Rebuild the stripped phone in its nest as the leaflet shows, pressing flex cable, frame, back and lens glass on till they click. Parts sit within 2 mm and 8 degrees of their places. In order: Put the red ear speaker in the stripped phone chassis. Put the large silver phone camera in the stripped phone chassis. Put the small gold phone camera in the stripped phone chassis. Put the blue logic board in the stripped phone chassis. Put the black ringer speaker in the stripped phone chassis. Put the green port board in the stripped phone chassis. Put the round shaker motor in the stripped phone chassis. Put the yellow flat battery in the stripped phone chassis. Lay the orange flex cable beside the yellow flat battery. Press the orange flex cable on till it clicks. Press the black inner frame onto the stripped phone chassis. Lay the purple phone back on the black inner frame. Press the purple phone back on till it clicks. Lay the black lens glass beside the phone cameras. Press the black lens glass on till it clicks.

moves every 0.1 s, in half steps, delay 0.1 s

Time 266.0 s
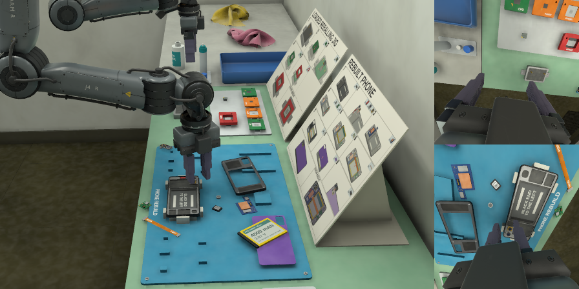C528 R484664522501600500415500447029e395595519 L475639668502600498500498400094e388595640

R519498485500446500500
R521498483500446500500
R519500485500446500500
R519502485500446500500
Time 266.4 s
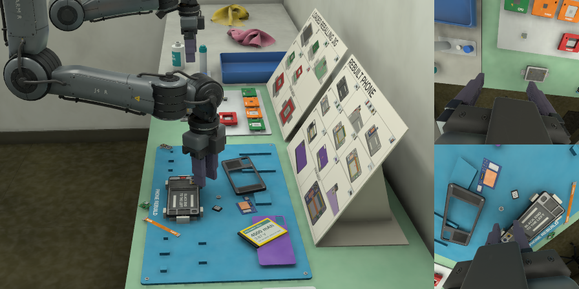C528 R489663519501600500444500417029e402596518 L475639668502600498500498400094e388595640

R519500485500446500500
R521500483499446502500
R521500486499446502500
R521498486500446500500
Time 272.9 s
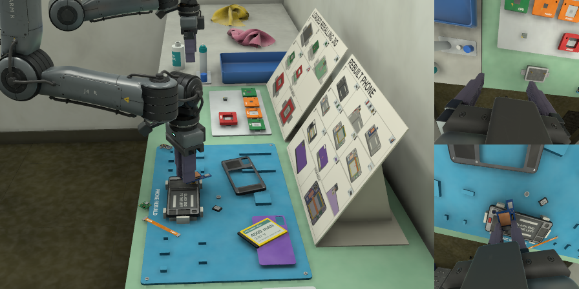C528 R474662523500600501541501409021e392595517 L475639668502600498500498400094e388595640

R472512516500550500500
R481518511500546500500
R489520504500528500500
R497516500500510500500
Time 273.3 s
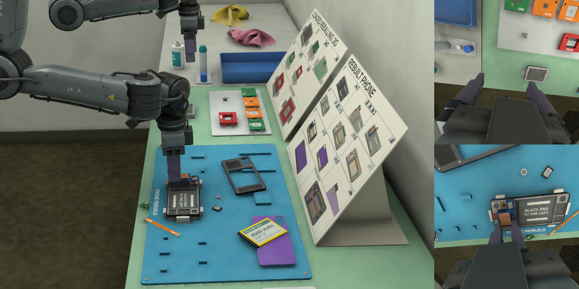C528 R469665526500600500506500400021e386593512 L475639668502600498500498400094e388595640

R500508500
R502502501
hold
hold
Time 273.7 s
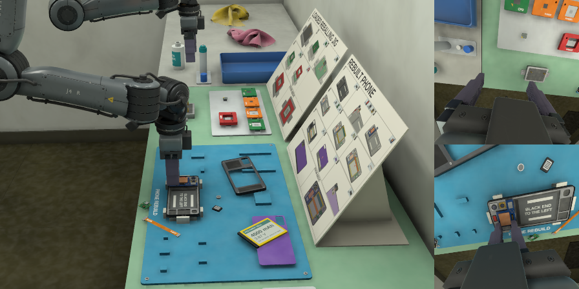C528 R469667526500600500504500400021e387593511 L475639668502600498500498400094e388595640

R500502500
hold
R500502500
R500504500
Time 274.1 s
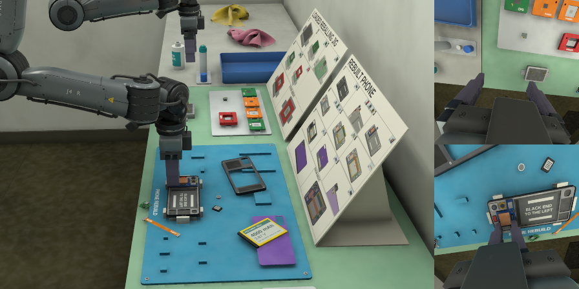C528 R469667526500600500504500400021e387593510 L475639668502600498500498400094e388595640

hold
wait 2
R502500501500500500504
hold
R500500500
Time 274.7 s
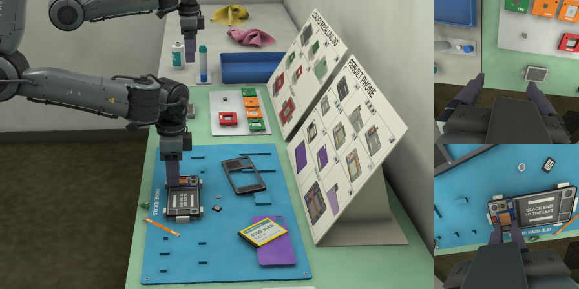C528 R469668526500600500504500400021e387593510 L475639668502600498500498400094e388595640

hold
hold
hold
hold
R506486495500508500500
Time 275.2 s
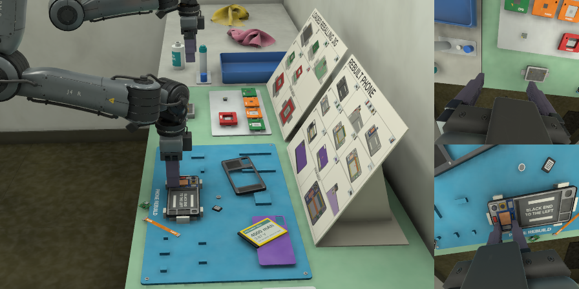C528 R469668526500600500504500400025e387593510 L475639668502600498500498400094e388595640

R517472485500518500500
R539478470500526500497
R560490453500530500500
R567496443500532500500
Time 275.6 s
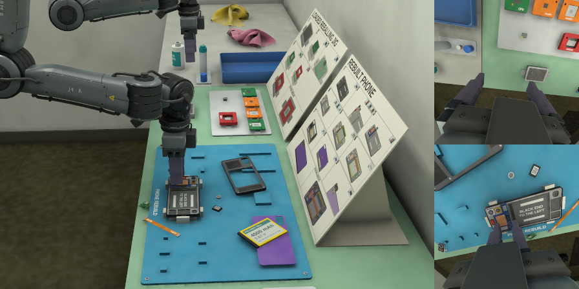C528 R475664521499600501489501401025e392595519 L475639668502600498500498400094e388595640

R567498443498534499500
R562502447498534499500
R555504452498532499500
R543512465498532499500
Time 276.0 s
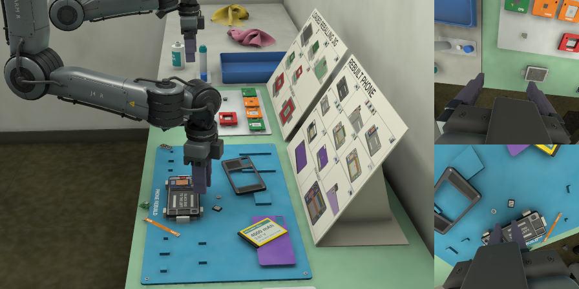C528 R489664509500600501464501407022e405596518 L475639668502600498500498400094e388595640

R530520475500532500500
R514522485500522500500
R505518494498514499500
R498510499
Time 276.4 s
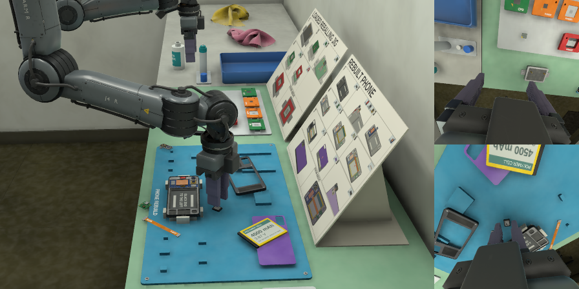C528 R495668504500600500446500416022e409596514 L475639668502600498500498400094e388595640

hold
R502500501500500500500
hold
R500500500
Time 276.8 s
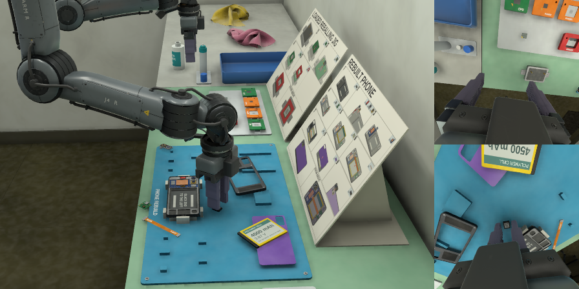C528 R495669504500600500444500417022e409596514 L475639668502600498500498400094e388595640

R498506499
R500512500
R500512500
R500510500
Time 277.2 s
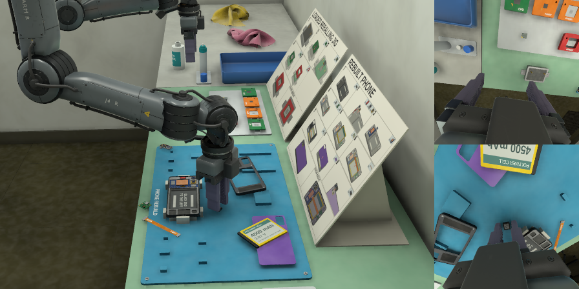C528 R495670504500600500444500417022e409596513 L475639668502600498500498400094e388595640

R500508500
R500504500
R500502500
R500502500500500500497
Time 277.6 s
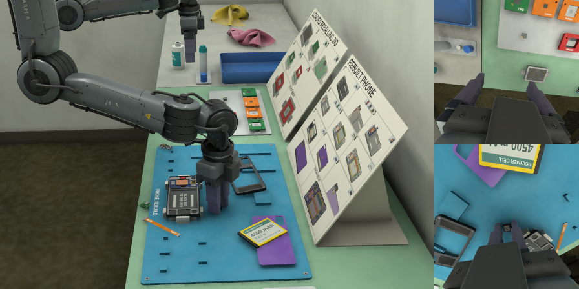C528 R495672504500600500444500417022e409596513 L475639668502600498500498400094e388595640

R500502500500500500496
R500500500
hold
R500500500500500500497
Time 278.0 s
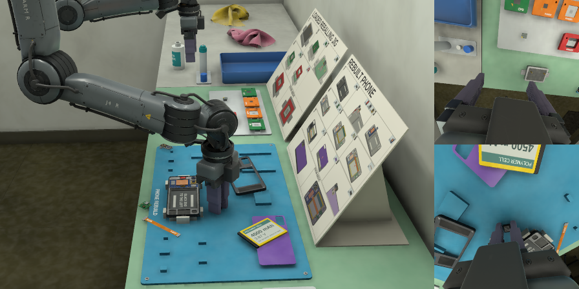C528 R495672504500600500444500417018e409596512 L475639668502600498500498400094e388595640

hold
R500500500500500500497
hold
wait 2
R498482499500512500500
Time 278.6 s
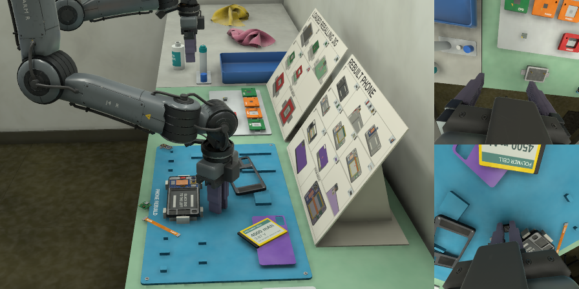C528 R495672504500600500444500417014e409596512 L475639668502600498500498400094e388595640

R492464497500526500500
R473460492500538500500
R451464485500546500500
R436478478500552500500
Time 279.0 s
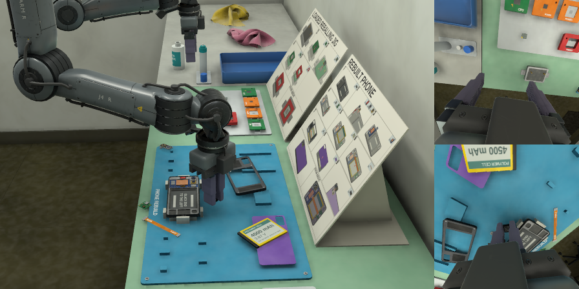C528 R489664502500600500424500435014e403596520 L475639668502600498500498400094e388595640

R433490476500552500500
R437498476500552500500
R444502481500552500500
R454510484500552500500
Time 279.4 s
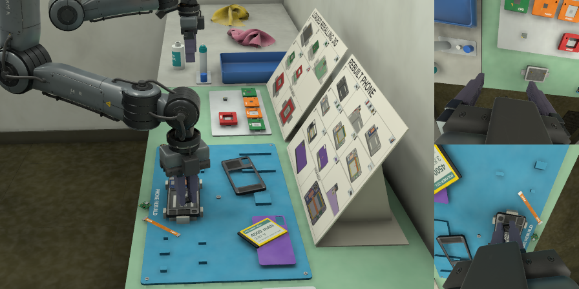C528 R475663497501600500404501471014e391594526 L475639668502600498500498400094e388595640

R467516487499548502500
R483518492499530502500
R494516498500512500500
R499510502500504500500
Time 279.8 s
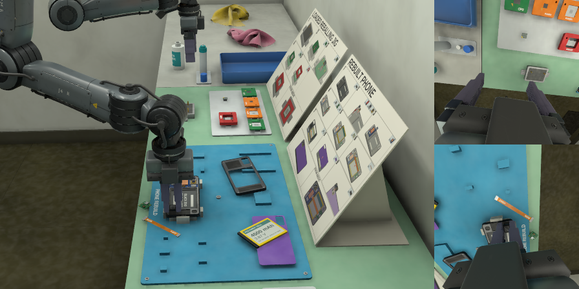C528 R470666495500600500400500495014e387594527 L475639668502600498500498400094e388595640

R500504500
R501502498
hold
hold
hold
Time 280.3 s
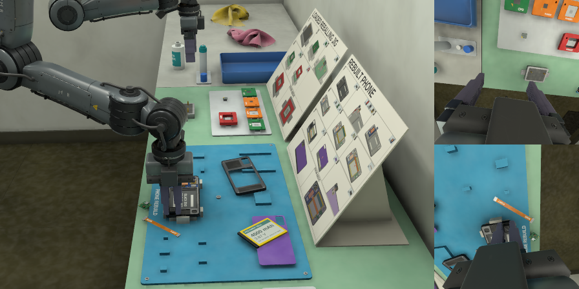C528 R470667495500600500400500496014e388594527 L475639668502600498500498400094e388595640

hold
R500502500
R500504500
R500504500
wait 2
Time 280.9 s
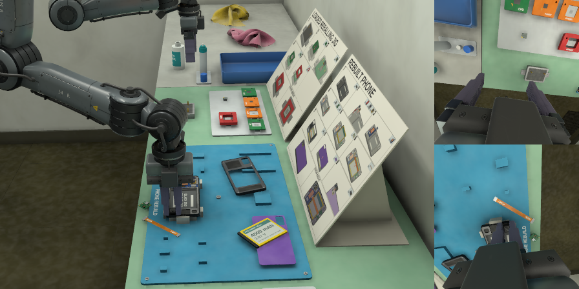C528 R470668495500600500400500496014e388594527 L475639668502600498500498400094e388595640

hold
R500500500500500500504
hold
hold
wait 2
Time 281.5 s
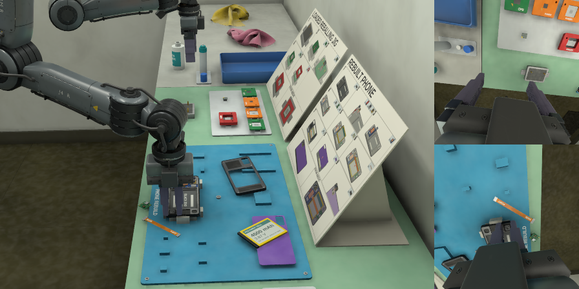C528 R470668495500600500400500496018e388594526 L475639668502600498500498400094e388595640

hold
R499492502500488500500
R498482503499474502500
R492484507496460502500
R489490511496450502500
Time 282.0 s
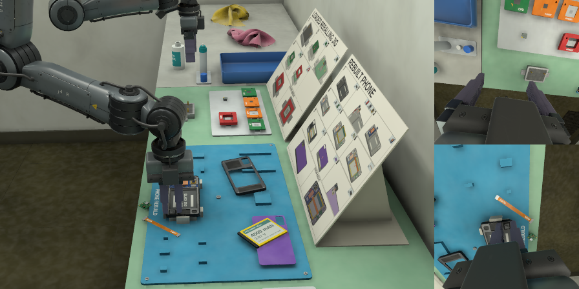C528 R470665496500600499402500482018e386593525 L475639668502600498500498400094e388595640

R486494515496448502500
R485496516496446502500
R485498516497446500500
R485500516497448500500e480492464
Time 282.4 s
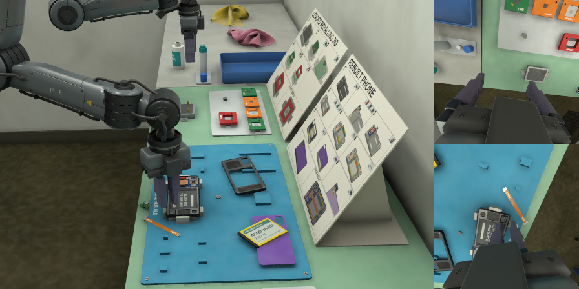C528 R467664499499600495417497444018e380592520 L475639668502600498500498400094e388595640

R485500516496448499500e480490454
R483500515496446499500e477488454
R484502518496446499500
R486500517497448498500
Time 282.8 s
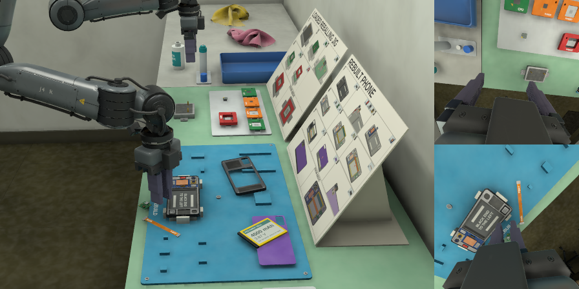C528 R463664503503600492447495415018e375589508 L475639668502600498500498400094e388595640

R486500515497448498500
R486500515497446498500
R486500515497446498500
R486502515497448498500
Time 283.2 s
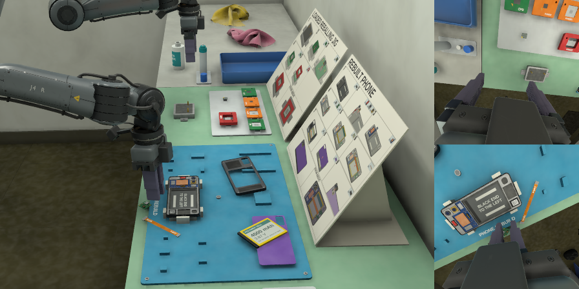C528 R460664506508599491486492401018e373584493 L475639668502600498500498400094e388595640

R486502515498448496500
R488502516500446497500
R486504515500446497500
R487506513498448496500
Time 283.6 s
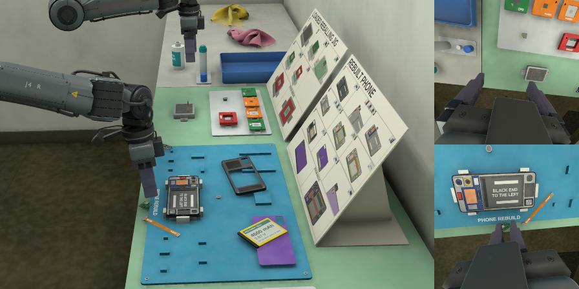C528 R457665510514599494527490404018e376577476 L475639668502600498500498400094e388595640

R489510507498448496500
R495512506501450496500
R496512505501462496500
R499512502500476497500
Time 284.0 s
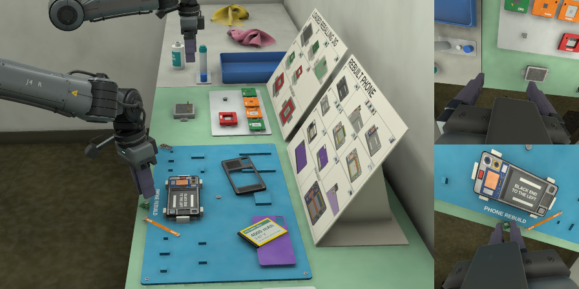C528 R455667511518598499561488422018e381570465 L475639668502600498500498400094e388595640

R500508500500490500500
hold
hold
hold
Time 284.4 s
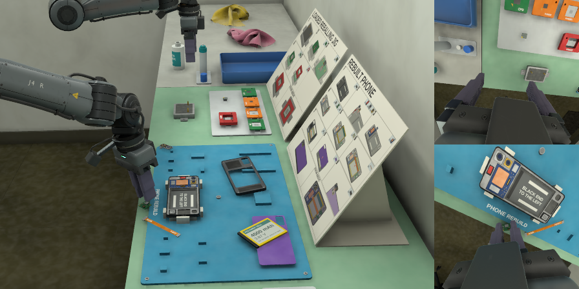C528 R455668511519598500566488426018e382570465 L475639668502600498500498400094e388595640

hold
R502508501
R502514501502498501500
R502514501
R503512500
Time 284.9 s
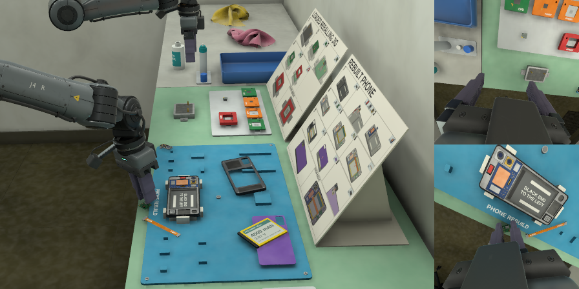C528 R455670512518598501567489427018e383571466 L475639668502600498500498400094e388595640

R503510500
R503506500
hold
hold
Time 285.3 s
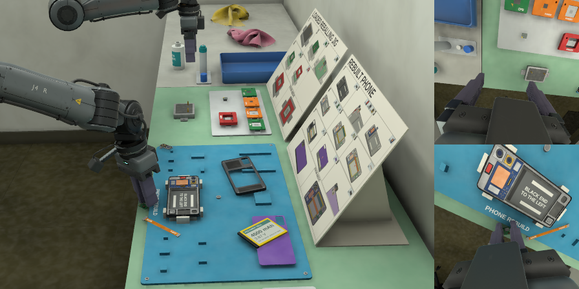C528 R456672512518598501567489427018e384572466 L475639668502600498500498400094e388595640

R500500500500500500497
hold
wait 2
R500500500500500500497
hold
